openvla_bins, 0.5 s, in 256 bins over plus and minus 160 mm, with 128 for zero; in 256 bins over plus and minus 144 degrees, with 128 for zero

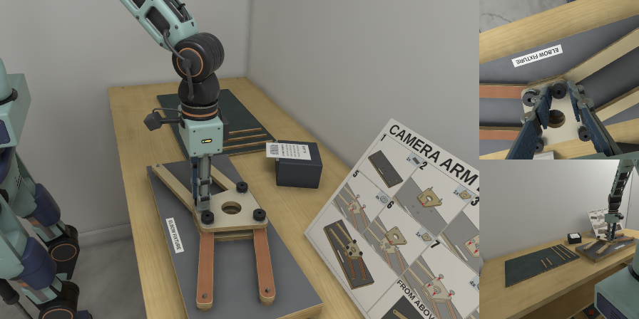R -79 72 706, -5 84 54, -33 -52 79, 30. Base. Camera 541, 5 -84 -53

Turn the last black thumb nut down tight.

128 128 128 128 128 128 29 128 128 128
